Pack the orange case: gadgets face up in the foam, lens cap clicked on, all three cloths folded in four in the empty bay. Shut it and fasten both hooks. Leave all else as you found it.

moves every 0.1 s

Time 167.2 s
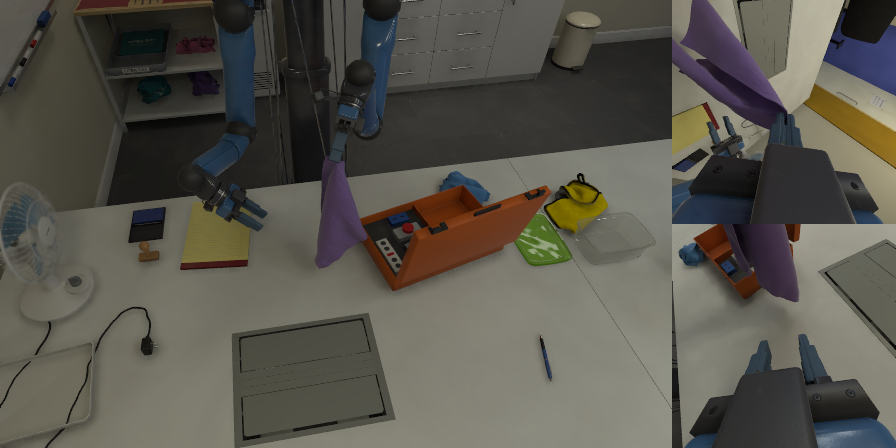C547 R446748483576564489486500401041e422728564 L498688478470559425505423437003e524720563

L499499501503494509500
L500499501502496506500
L500500500501498503500
hold
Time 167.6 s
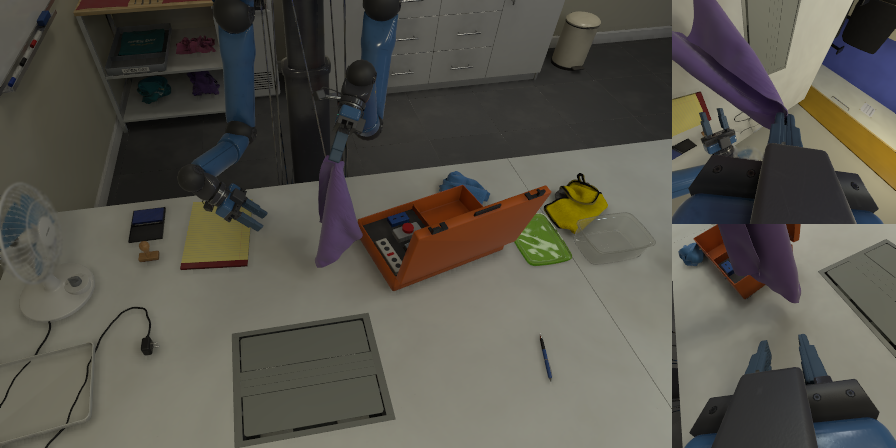C547 R446748483576564489486500401041e422728564 L498687478470559425514425435003e525721564

hold
hold
hold
hold
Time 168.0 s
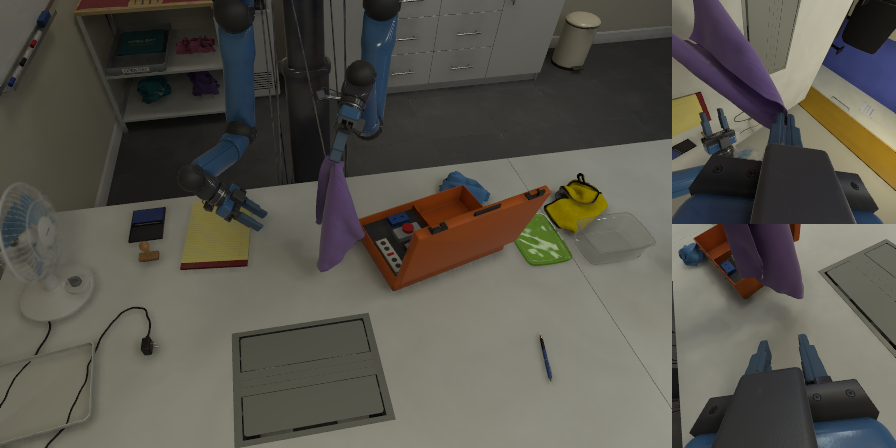C547 R446748483576564489486500401041e422728564 L498687478470559425514425435003e525721563

hold
hold
hold
hold
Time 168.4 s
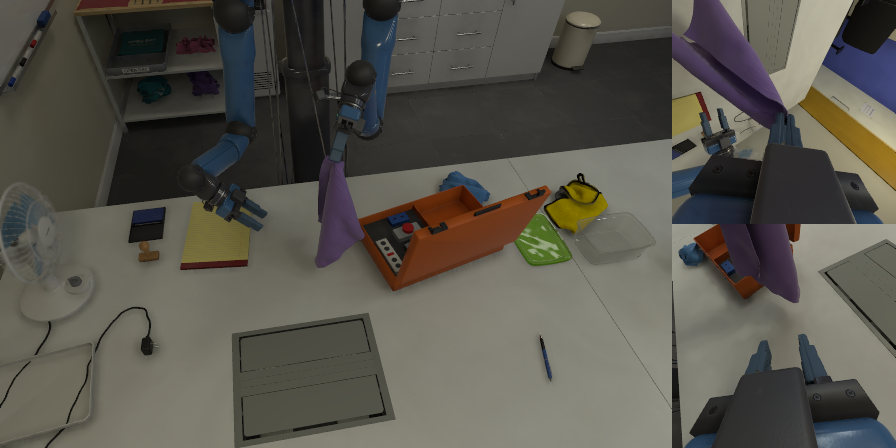C547 R446748483576564489486500401041e422728564 L498687478470559425514425435003e525721563

hold
hold
hold
hold
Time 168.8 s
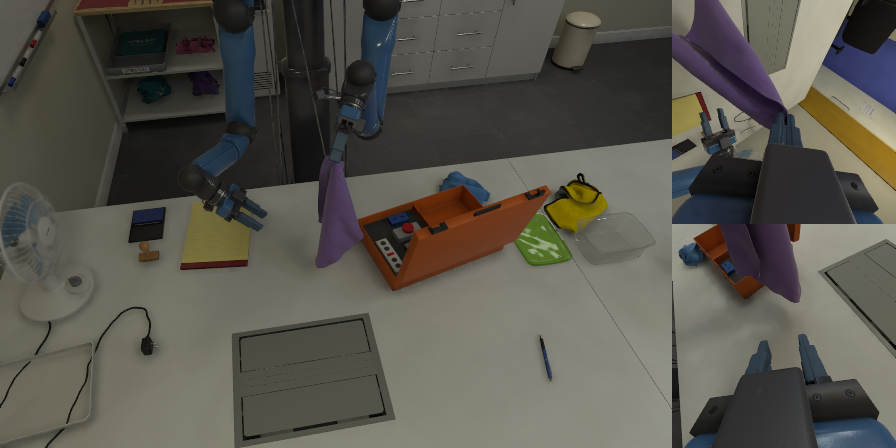C547 R446748483576564489486500401041e422728564 L498687478470559425514425435003e525721563

hold
hold
hold
hold
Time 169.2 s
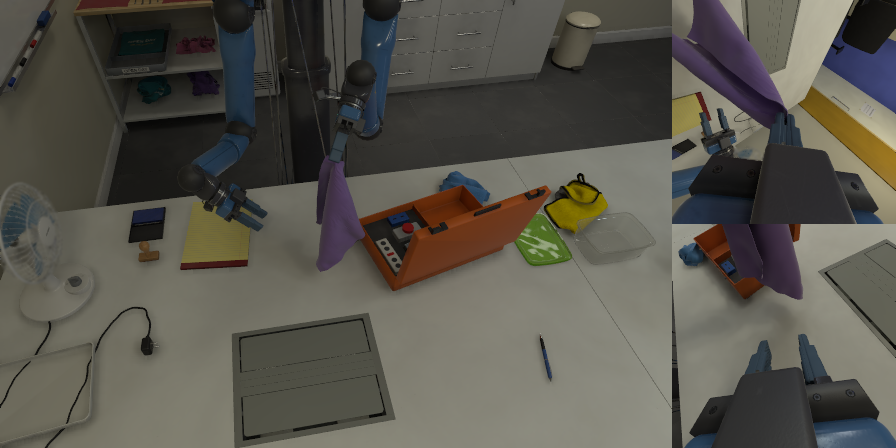C547 R446748483576564489486500401041e422728564 L498687478470559425514425435003e525721563

hold
hold
hold
hold
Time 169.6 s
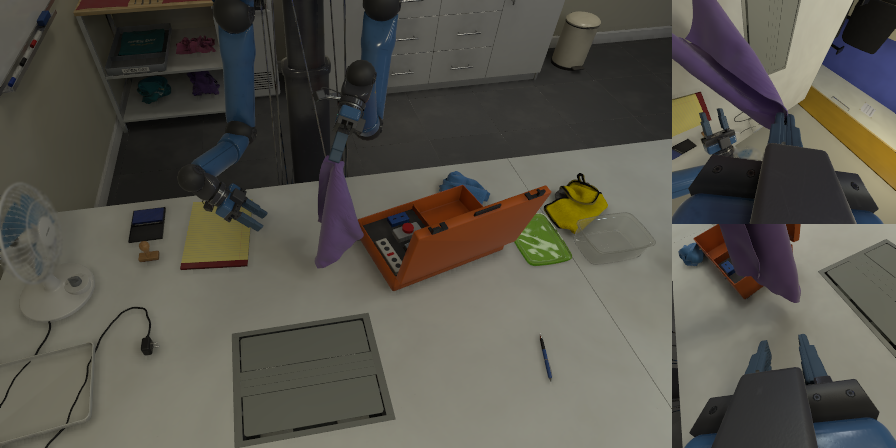C547 R446748483576564489486500401041e422728564 L498687478470559425514425435003e525721563

hold
hold
hold
hold
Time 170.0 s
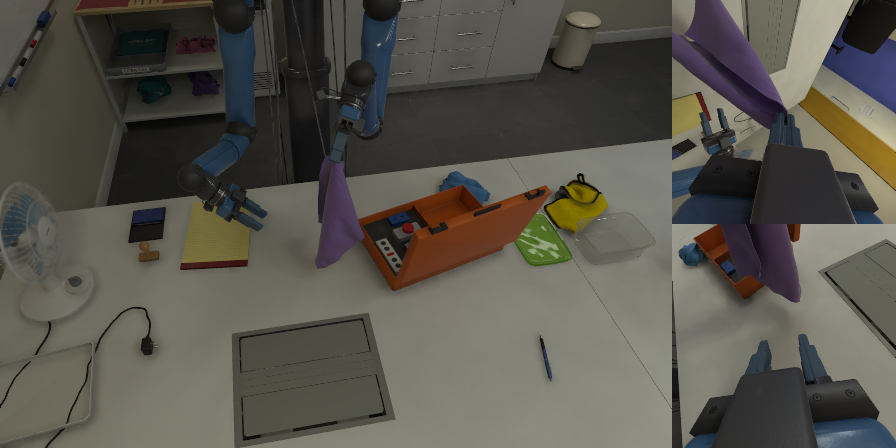C547 R446748483576564489486500401041e422728564 L498687478470559425514425435003e525721563

hold
hold
hold
hold
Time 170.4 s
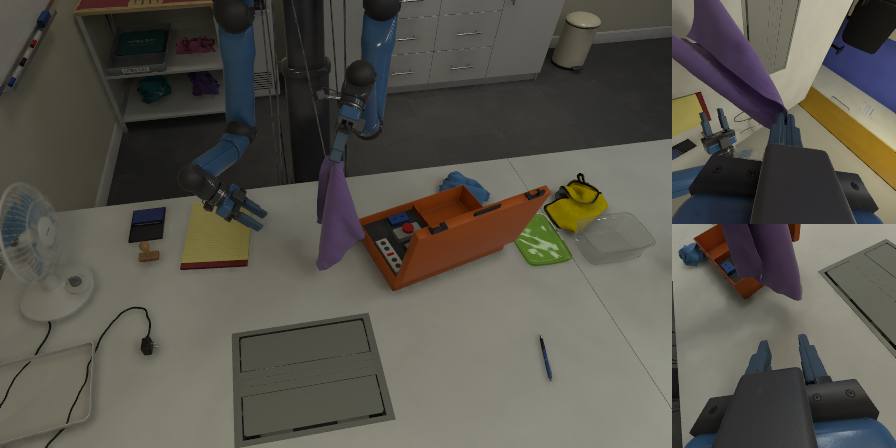C547 R446748483576564489486500401041e422728564 L498687478470559425514425435003e525721563

hold
hold
hold
hold
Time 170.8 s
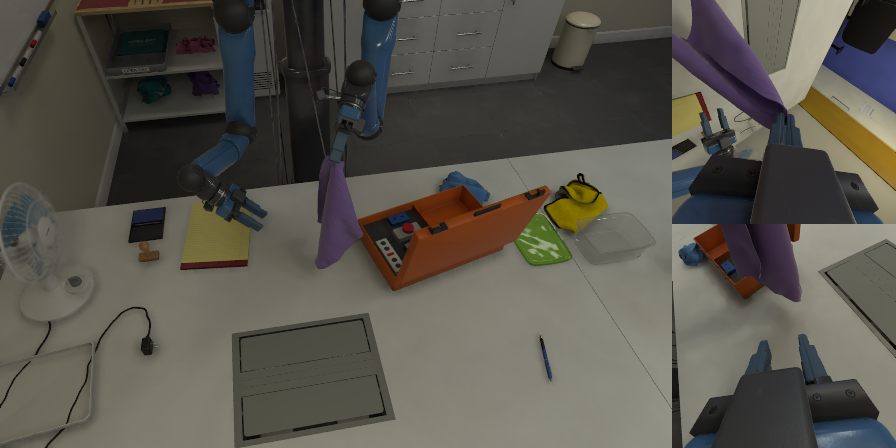C547 R446748483576564489486500401041e422728564 L498687478470559425514425435003e525721563

hold
hold
hold
hold
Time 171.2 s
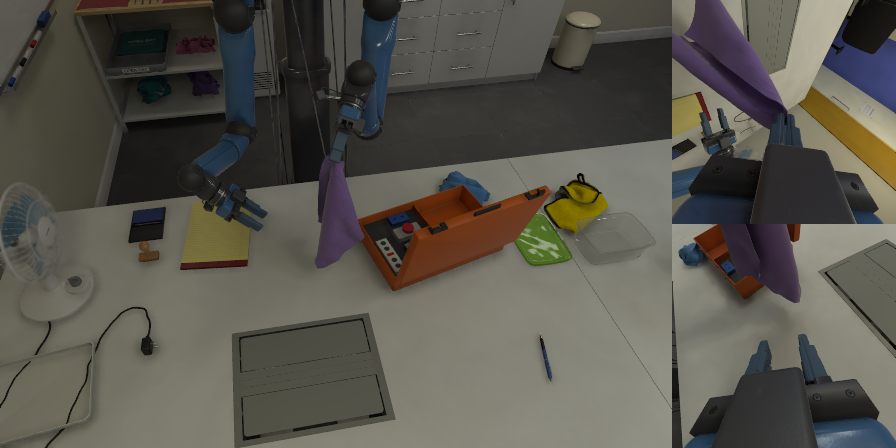C547 R446748483576564489486500401041e422728564 L498687478470559425514425435003e525721563

hold
hold
hold
hold
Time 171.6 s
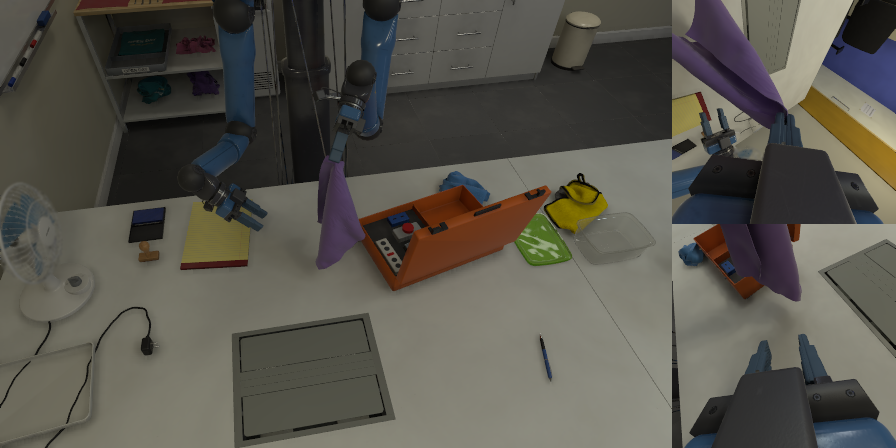C547 R446748483576564489486500401041e422728564 L498687478470559425514425435003e525721563

hold
hold
hold
hold
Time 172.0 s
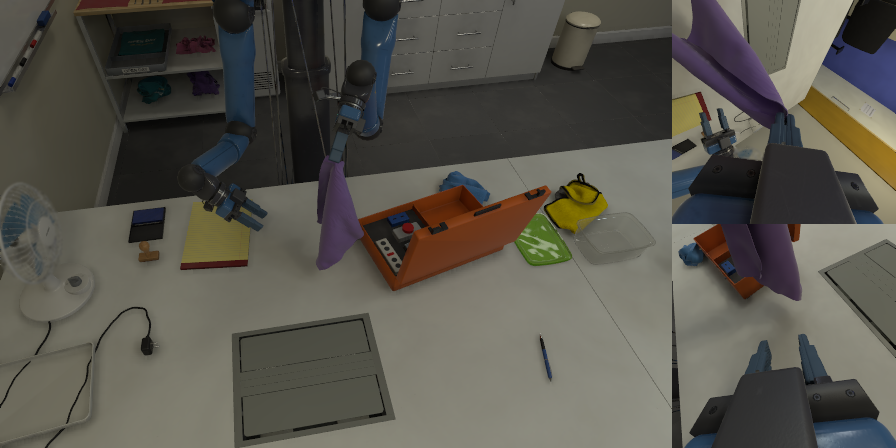C547 R446748483576564489486500401041e422728564 L498687478470559425514425435003e525721563

hold
hold
hold
hold
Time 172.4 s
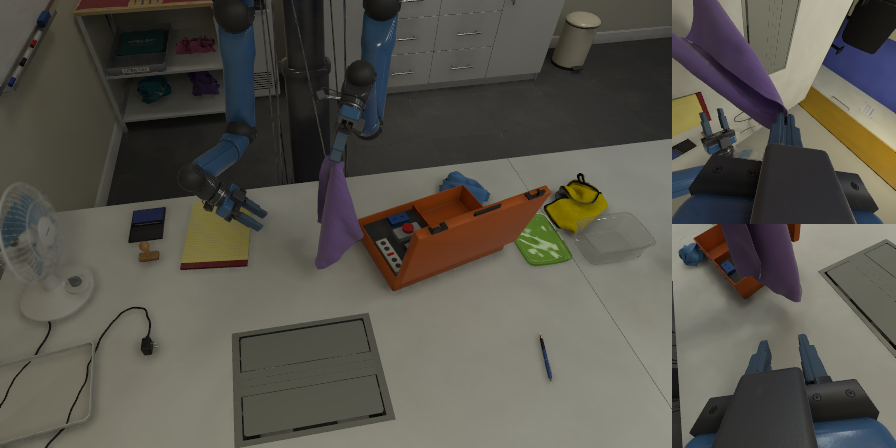C547 R446748483576564489486500401041e422728564 L498687478470559425514425435003e525721563

hold
hold
hold
hold
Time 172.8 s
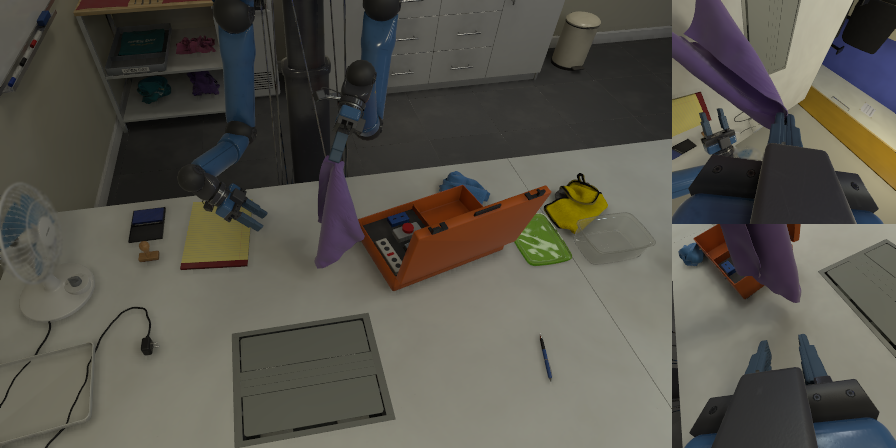C547 R446748483576564489486500401041e422728564 L498687478470559425514425435003e525721563

hold
hold
hold
hold
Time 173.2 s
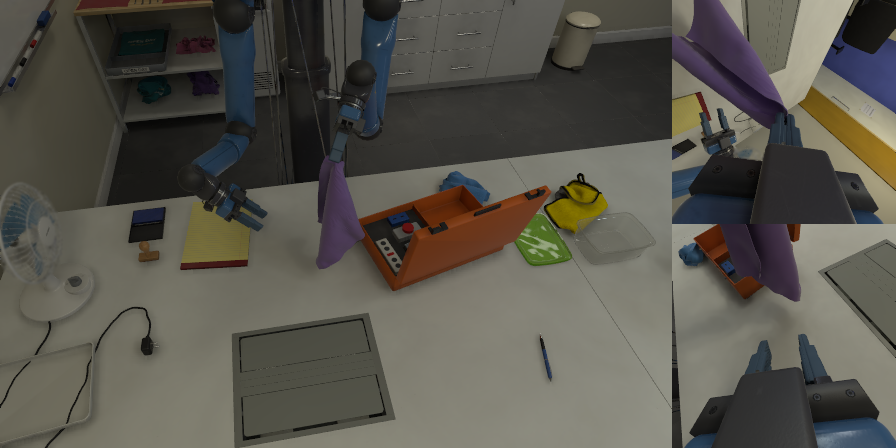C547 R446748483576564489486500401041e422728564 L498687478470559425514425435003e525721563

hold
hold
hold
hold
R506499500501498498500
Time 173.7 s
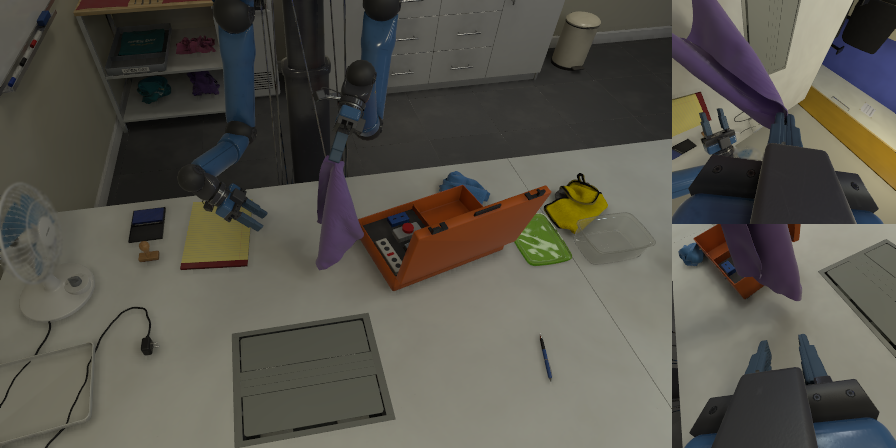C547 R446748483576564490486500401041e422728564 L498687478470559425514425435003e525721563

R512499499501495495500
R518499498501491492500
R523499498501489490500
R524498497501488489500
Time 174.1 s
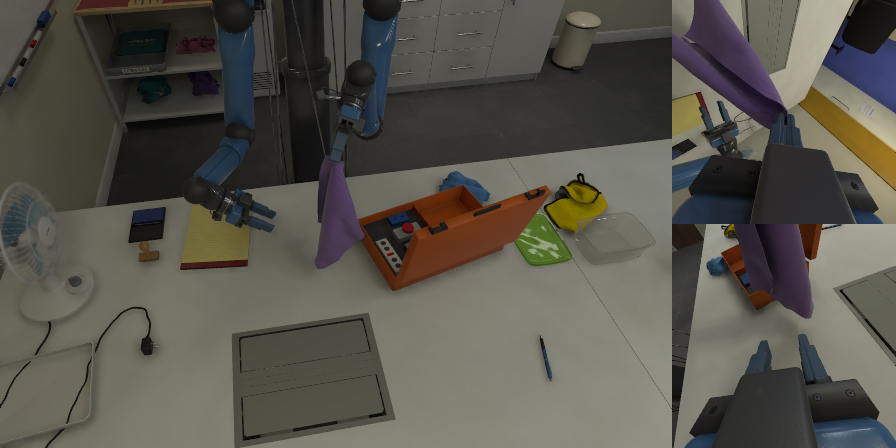C547 R455748482585553502501503400041e422726559 L498687478470559425514425435003e525721563

R524498497502488488500
R524498498502488488500
R524498498501488489500
R523498498501488489500
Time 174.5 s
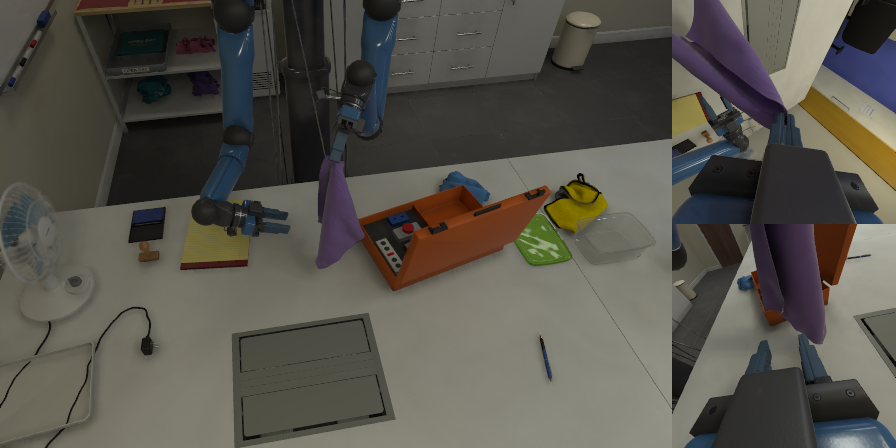C547 R466747481591537520521504402041e422723550 L498687478470559425514425435003e525721563

R523498498502488489500
R523498497502488489500
R522498497501489489500
R517498498501491492500
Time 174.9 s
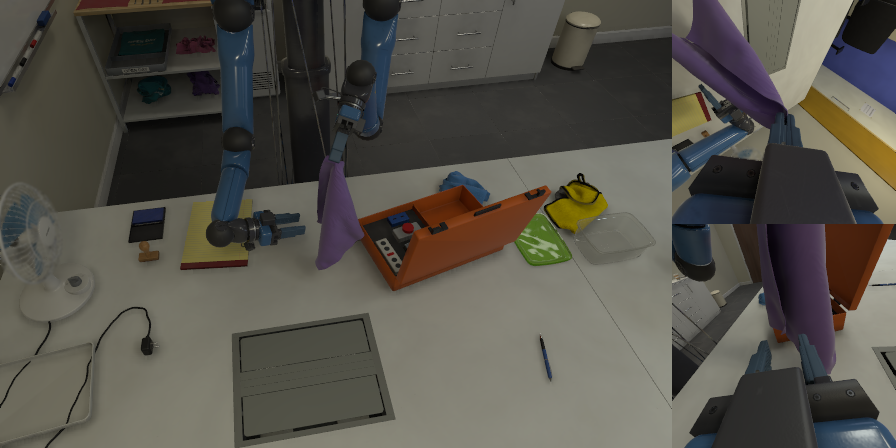C547 R476746480590521537538501408041e425717537 L498687478470559425514425435003e525721563

R512499499501494494500
R506499500500497497500
hold
hold
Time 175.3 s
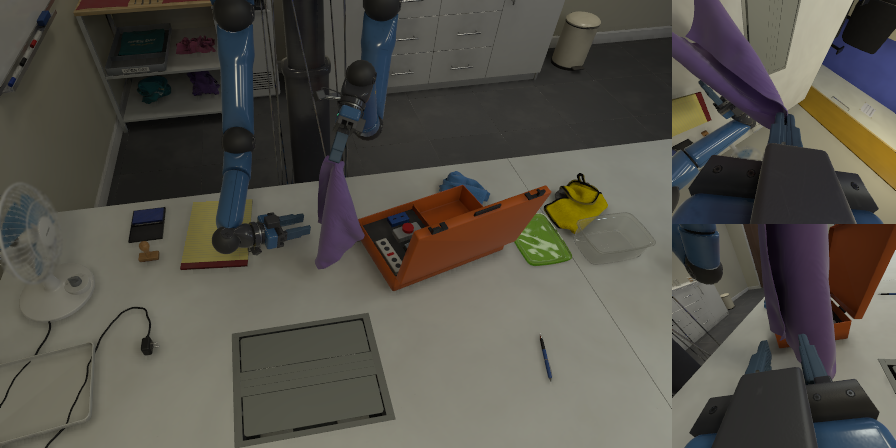C547 R478746480589517541542500409041e426713532 L498687478470559425514425435003e525721563

hold
hold
hold
hold
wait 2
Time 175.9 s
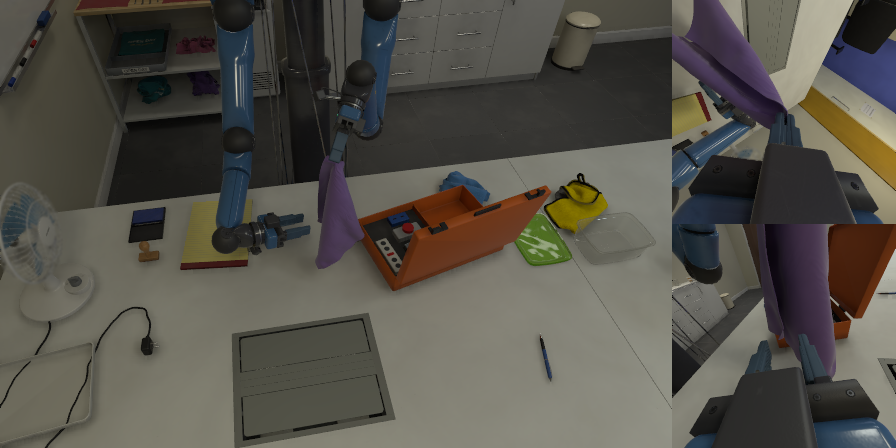C547 R478746480589517541542500409041e426713532 L498687478470559425514425435003e525721563

hold
hold
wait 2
R504500502
R509501505
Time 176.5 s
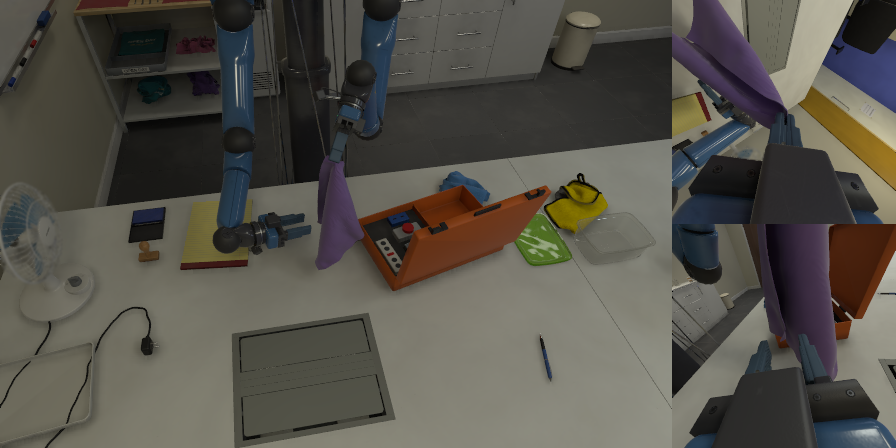C547 R479746480589518541542500409041e427714533 L498687478470559425514425435003e525721563

R513502507
R517503508500500500497
R519503508
R518503508
